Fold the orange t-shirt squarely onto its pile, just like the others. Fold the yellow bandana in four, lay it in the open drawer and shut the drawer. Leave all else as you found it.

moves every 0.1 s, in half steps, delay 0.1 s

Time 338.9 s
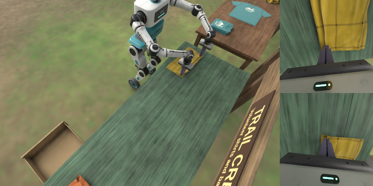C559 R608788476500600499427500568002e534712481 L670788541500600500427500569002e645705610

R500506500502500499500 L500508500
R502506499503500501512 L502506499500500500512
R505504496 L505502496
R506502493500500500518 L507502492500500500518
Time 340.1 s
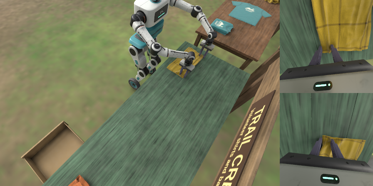C559 R611789473500600501427499568039e538712483 L672789539500600500427500568038e643706606

R505502496 L506502495
R505502496 L505502496
L503502497
hold
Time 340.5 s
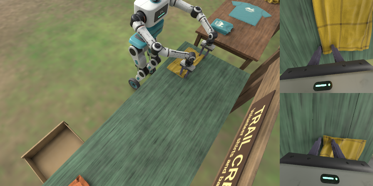C559 R612789473499600501427499568045e539712484 L673789538500600500427500568044e642706604

hold
hold
hold
R500496500499500498500 L500496500
R500488500 L500486500
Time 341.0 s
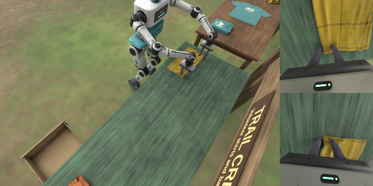C559 R612789473500600501427499568045e538712483 L673789538500600500427500568044e642706604

R499472498 L500470500
R498460501 L498460501
R499462503497500499500 L496462502
R497472503 L497470503
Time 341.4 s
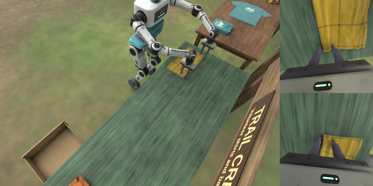C559 R612781473501600500427501568045e537709481 L673781538500600500427500568044e644702607

R500480504500496500500 L496480502500496500500e504482509
R501486506500494500503 L493488503500492500503
R500490509500490500500 L489490505500490500500
R498490510500488500504 L486490504500488500505
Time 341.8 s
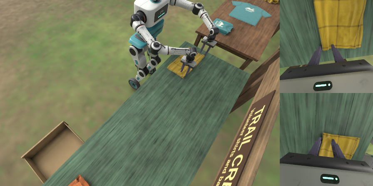C559 R611778474501600499424501565047e536707481 L671778539500600500424500565044e645700609

R501490513500484500500 L482490504500484500500
R502490514500482500500 L477490504500482500506
R502492519500480500500 L477492506500480500500
R502492519500476500503 L474492505500478500500
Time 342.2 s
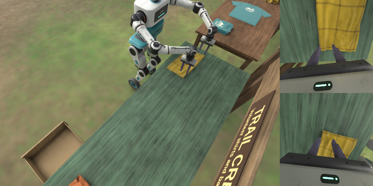C559 R612776477501600499416501554049e536707480 L667776540501600500416501554050e646698612

R502492519500474500500 L469492505500476500500
R502492523500474500500 L466492507501474502503
R501492526500472500500 L461494507501472502500
R504494527500470500503 L459494506500470500500
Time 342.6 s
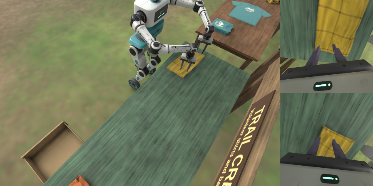C559 R612774482501600499406501535052e536706480 L659774541501600500407501536053e647698615

R504494529500470500500 L455494507500468500500
R503494531500468500500e505492502 L453494508499468503503e506490513
R503496531500466500500e505492502 L450494510499466503500
R505496535500466500503e509496505 L447496509500466500500
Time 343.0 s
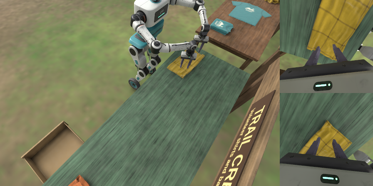C559 R613773489501600499401502511055e537705481 L649773543501600499401501511056e648696618

R504496538500466500500 L442496509501466502500
R504496538501464502500 L441496510501464502503
R505496540501464502500 L438496509501464502500
R507496543500464500503 L434498510501464502500
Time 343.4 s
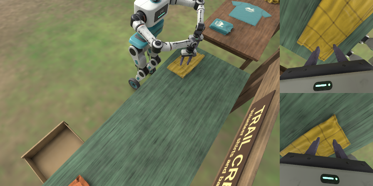C559 R614772498501600500401501483058e540705483 L636772545501600500401501484059e648696619

R507496543500466500500 L431498512501464502500
R507498545500466500500 L428498511500464500503
R506498548500464500500 L425498510500464500500
R507498549500466500503 L424498511501464502500
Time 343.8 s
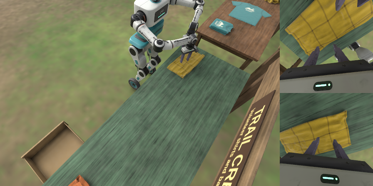C559 R615771508501600500410501457061e543705485 L620771547501600500409501458062e648697617

R508498551503466501500 L420498512501466502500e495496478
R509498553503468501500e521494517 L418498513501466502503
R509498553500470500500 L415498512501468502500
R509498553500470500500 L417500511501470502500
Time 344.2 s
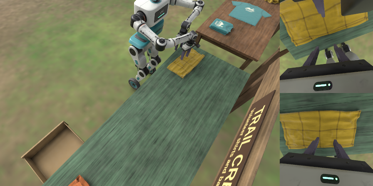C559 R617770520501600500423501436064e548704489 L602771550501600500423501436065e646696610

R506502541500478500500 L437502511500478500500
R504502524500488500503 L461500507500488500500
R501500513 L481500502501494502500
hold
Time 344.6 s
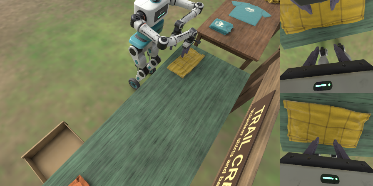C559 R618771526500600500431500428064e551704492 L592771552501600500431501428065e643697605

hold
hold
hold
hold
B505500500
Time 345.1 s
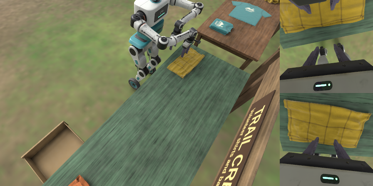C559 R618771526500600500431500428067e551704492 L592771551500600500431501427065e644697605

B517500500
B532500500
R505504496 B544500500
B550500500
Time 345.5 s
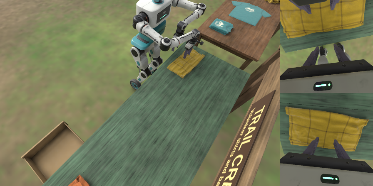C559 R628771518501600500431500428067e560704484 L601771544501600500431501428065e653697597

B549500500
B540500500
B526500500
hold
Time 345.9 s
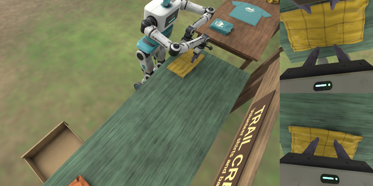C559 R642771506500600501431500428067e574704472 L615771532500600501431501428065e667697586

hold
hold
hold
hold
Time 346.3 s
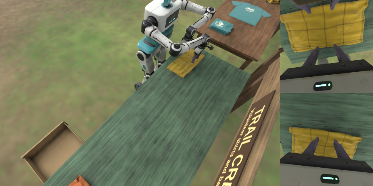C559 R641771507500600500431500428067e574704473 L615771532500600500431501428065e667697586

hold
hold
R500516500 L501516502
R501532497 L499532503500502500500
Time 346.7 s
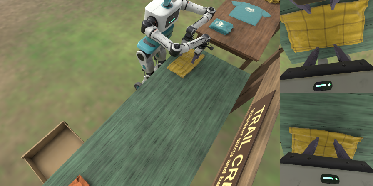C559 R641772506500600500431500428067e574705473 L615772532500600500431501428065e667698586

R501542497500502500500 L499542503
R501546497 L499546503498502501500
R499544498 L500544504
R501536497498500501500 L500536504500502500500
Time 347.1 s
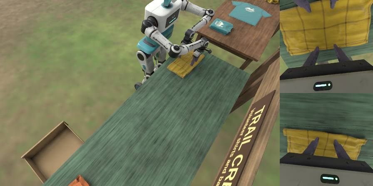C559 R642782506500600500430500429067e574710474 L615782533500600500430500429065e666704587

R501524497 L499524503
R502514499 L500516500
R500512500 L502512499
R500512500 L500510500
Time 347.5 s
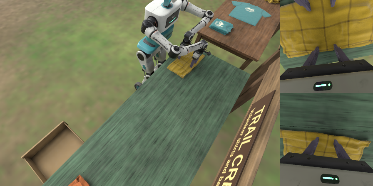C559 R642786506500600500430499429067e574712475 L615786533500600500429500429065e666706587

R500510500 L500510500
R500510500 L500510500
R500510500 L500510500
R500510500500500500497 L500510500
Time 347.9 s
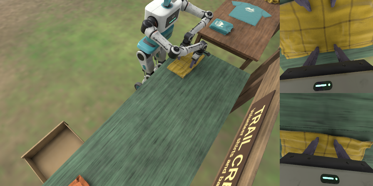C559 R642788505500600500430499429067e574713475 L615788533500600500430500429065e666707587

R500506500500500500508 L498506501
hold
L500502500
hold
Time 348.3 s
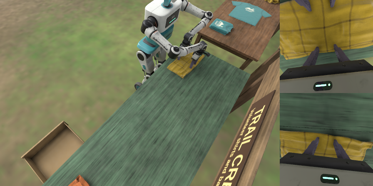C559 R642789506500600500430500429065e574713475 L615789533500600500429500429065e666708587

hold
hold
R500504500
R500506500 L500504500
R500508500 L500506500
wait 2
R498510501
R498510501500500500494 L500506500500500500493
hold
L500504500
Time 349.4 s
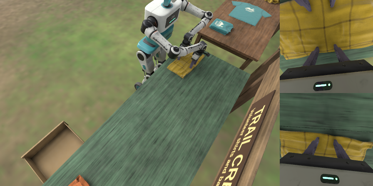C559 R642789506501600500430500429065e574713475 L615789533500600500429500429065e666708587

hold
R500508500
L500506500
R499510498500502500493 L500506500500500500494
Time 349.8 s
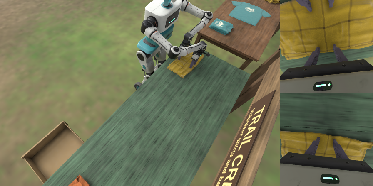C559 R642789506500600500430500429059e574713475 L615789533500600500429500429058e666708587

hold
R498510501501500502500
hold
R497508499500500500495 L501504502501500502494
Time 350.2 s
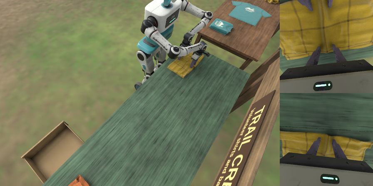C559 R642789506500600500430500429052e574713475 L615789533500600500429500429052e666708587

hold
R500510500
L500506500
R499510498501500502493 L502506499500500500493
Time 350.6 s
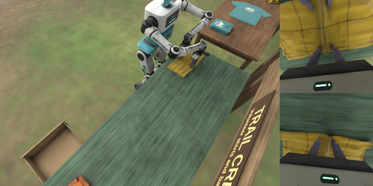C559 R642789506500600500430500429047e574713475 L614789533500600500429500429046e666708587

hold
R498510501500500500500
hold
R499510498500500500494 L501506502500498500494
